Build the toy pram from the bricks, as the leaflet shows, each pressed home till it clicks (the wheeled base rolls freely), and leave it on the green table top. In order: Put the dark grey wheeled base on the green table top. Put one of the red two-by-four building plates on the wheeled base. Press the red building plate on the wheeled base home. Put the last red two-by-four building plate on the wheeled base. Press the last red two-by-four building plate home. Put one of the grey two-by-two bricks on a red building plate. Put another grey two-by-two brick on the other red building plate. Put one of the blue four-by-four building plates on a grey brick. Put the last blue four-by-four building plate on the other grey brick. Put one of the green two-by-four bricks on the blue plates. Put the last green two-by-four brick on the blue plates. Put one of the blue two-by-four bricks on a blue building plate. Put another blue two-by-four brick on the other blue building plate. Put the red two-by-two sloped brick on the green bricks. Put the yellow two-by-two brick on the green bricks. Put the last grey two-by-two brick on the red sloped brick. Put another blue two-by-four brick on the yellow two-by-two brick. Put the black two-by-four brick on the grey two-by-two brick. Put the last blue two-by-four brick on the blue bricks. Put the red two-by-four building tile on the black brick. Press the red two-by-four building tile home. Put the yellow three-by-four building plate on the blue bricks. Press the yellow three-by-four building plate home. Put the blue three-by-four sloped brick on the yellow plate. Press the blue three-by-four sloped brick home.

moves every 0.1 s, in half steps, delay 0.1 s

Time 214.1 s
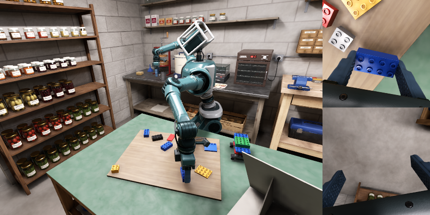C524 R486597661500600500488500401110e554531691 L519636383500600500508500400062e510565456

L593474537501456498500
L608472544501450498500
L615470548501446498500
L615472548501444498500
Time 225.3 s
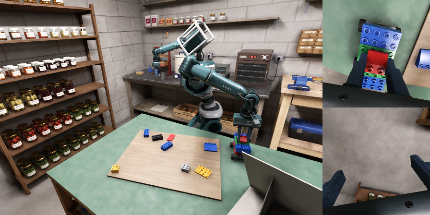C524 R486597661500600500488500401110e554531691 L594625422502600500405502530030e531542453

L501508498
L503506500
L503504500
hold
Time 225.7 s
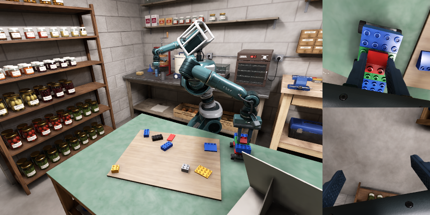C524 R486597661500600500488500401110e554531691 L594626422502600500405502530030e531542453

hold
L501500498
L501496498
L500494500
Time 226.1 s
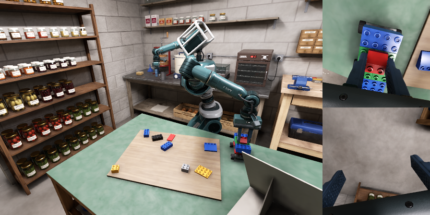C524 R486597661500600500488500401110e554531691 L594626422501600500405501530030e531542453

L499496502
L499500502
L499504502
L499506502
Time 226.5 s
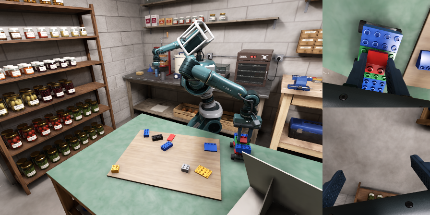C524 R486597661500600500488500401110e554531691 L594625422502600499405502530030e531542453

L499508502
hold
hold
L497502500
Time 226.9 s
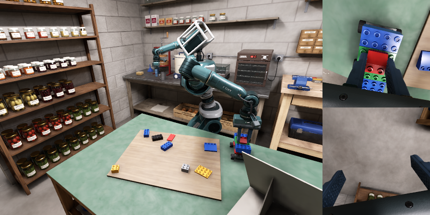C524 R486597661500600500488500401110e554531691 L594626422502600499405502530030e531542453

L497504500
L499510502
L499516502
L499520502
